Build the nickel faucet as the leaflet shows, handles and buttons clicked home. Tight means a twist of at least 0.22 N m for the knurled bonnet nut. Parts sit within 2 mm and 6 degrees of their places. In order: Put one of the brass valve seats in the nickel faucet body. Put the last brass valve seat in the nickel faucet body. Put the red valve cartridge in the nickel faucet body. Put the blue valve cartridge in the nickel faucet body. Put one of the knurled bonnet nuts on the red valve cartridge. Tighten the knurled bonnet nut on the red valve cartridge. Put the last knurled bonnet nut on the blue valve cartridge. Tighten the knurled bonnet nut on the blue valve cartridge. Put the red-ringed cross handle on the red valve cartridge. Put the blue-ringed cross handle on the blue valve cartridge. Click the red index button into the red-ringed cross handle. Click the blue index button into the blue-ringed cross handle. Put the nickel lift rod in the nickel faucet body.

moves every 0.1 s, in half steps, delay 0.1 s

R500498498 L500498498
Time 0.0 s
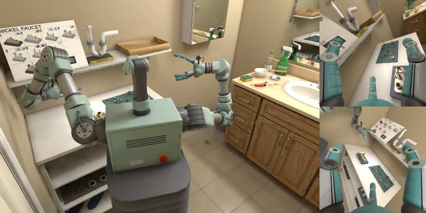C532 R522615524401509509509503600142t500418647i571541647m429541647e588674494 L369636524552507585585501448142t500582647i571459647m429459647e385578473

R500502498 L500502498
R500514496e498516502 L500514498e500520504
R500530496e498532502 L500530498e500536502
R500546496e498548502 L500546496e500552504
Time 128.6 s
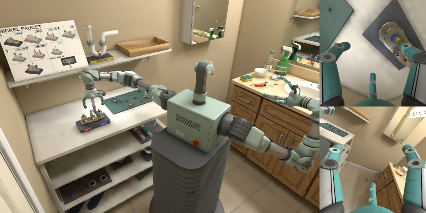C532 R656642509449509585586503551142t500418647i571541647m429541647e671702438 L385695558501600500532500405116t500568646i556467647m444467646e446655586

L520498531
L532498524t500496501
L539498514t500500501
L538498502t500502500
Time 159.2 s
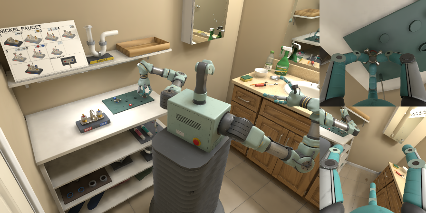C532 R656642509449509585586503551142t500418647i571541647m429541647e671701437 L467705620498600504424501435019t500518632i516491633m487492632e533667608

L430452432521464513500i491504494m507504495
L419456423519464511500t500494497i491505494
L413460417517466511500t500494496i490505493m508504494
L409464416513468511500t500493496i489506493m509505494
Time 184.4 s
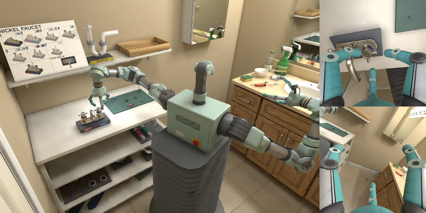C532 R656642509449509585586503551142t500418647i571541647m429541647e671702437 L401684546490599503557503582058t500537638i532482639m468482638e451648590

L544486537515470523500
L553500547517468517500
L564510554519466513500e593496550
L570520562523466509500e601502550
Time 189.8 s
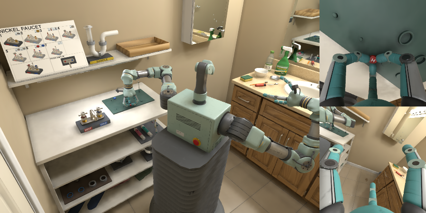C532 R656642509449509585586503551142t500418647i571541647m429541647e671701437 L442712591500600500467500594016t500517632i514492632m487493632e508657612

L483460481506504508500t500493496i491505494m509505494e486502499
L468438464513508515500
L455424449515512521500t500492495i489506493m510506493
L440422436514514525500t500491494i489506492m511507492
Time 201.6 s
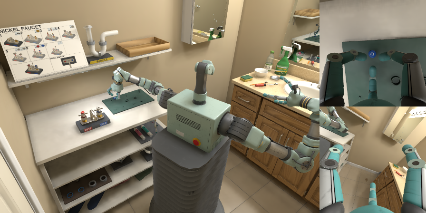C532 R656642509449509585586503551142t500418647i571541647m429541647e671702438 L410707615472593526552492585032t500524633i521488633m479488633e489683606

L489520509472500470500
L490512507472500470500
L492504504474500474500
L494504502481500479500
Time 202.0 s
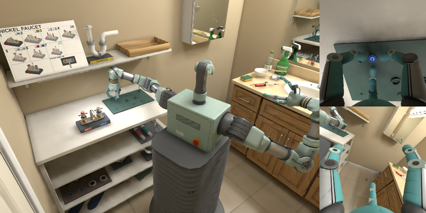C532 R656642509449509585586503551142t500418647i571541647m429541647e671702438 L408711617491599508550497586032t500524633i521488633m479488633e480676605

L498504500487500485500
L500504498
L500500498498500496500
hold
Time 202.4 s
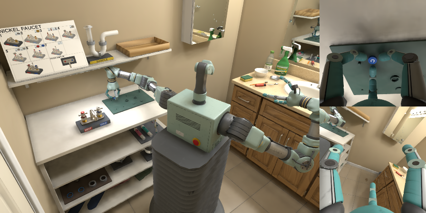C532 R656642509449509585586503551142t500418647i571541647m429541647e671702438 L408712617500600500550500587032t500524633i521488633m479488633e474671604

hold
L500496496500500500500
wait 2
L500498498
Lt500496500i496502500m504502500
Lt500495500i495502500m505502500
Li495503500m505503500
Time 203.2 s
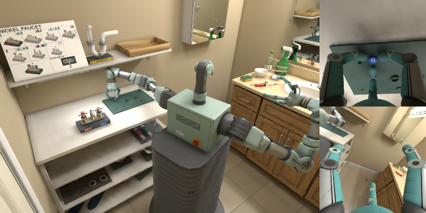C532 R656642509449509585586503551142t500418647i571541647m429541647e671702438 L408712617500600500550500587028t500521633i519489633m481489633e474671603

Lt500496500i495503500m505503500
Lt500497500i495503500m505503500
Lt500496500i495503500m505503500
Lt500499499i497502498m503502498
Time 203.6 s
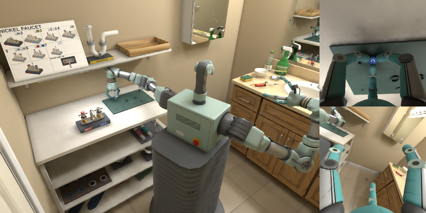C532 R656642509449509585586503551142t500418647i571541647m429541647e671702438 L408712617500600500550500587017t500517633i514492633m486492634e474671603

Lt500498497i495503495m505503495
L500498498
L500494496502496502500t500497498i496503497m504502497
L499488492504492506500t500496498i495503497
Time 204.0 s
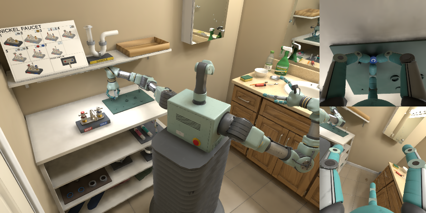C532 R656642509449509585586503551142t500418647i571541647m429541647e671702438 L408712617500600500550500587016t500518632i513492632m487493632e474671603

L497488486509482511500t500495497m505503497e518520505
L495492480515474515500i494504496m506503497
L493498476519468517500t500494497i493504496m506504496
L492498474519468517500t500494496i492505495m507505495
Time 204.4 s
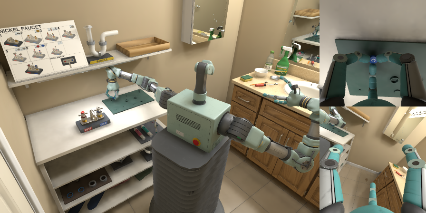C532 R656642509449509585586503551142t500418647i571541647m429541647e671702438 L407711615492600506539497592016t500518632i513492632m487493632e476673604

L494492468519466517500
L496484462519464515500t500493496i491506494m509505494
L495476454519462513500
L495468448517462509500t500492495i490507493m510506493
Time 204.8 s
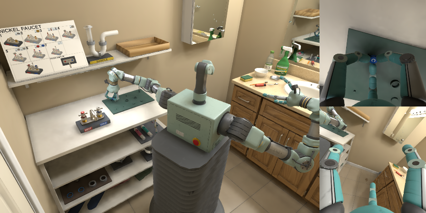C532 R656642509449509585586503551142t500418647i571541647m429541647e671702438 L406710611481597515522490597016t500518632i513492632m487493632e481678605

L494458438516462507500t500491494i489507491m510507492
L496450432516462505500
L495444426516460503500t500490493i488508490m512507491e488474501
L497442424514460501500
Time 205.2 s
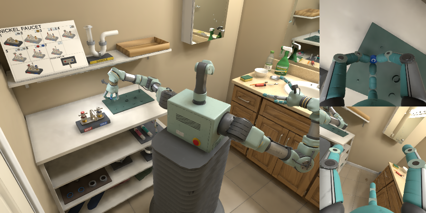C532 R656642509449509585586503551142t500418647i571541647m429541647e671702438 L404702599471594520495478597016t500518633i513493632m487493632e482675606

L495444424514460499500
L495446422512460495500
L493452422512458493500
L493454422509458491500
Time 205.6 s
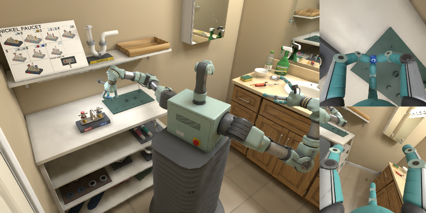C532 R656642509449509585586503551142t500418647i571541647m429541647e671702438 L404692585467592520470470591016t500518632i513493632m487493632e478668606

L491460426507458490500
L491464428505460488500
L490468431503460486500m511508491
L492472432503460484500
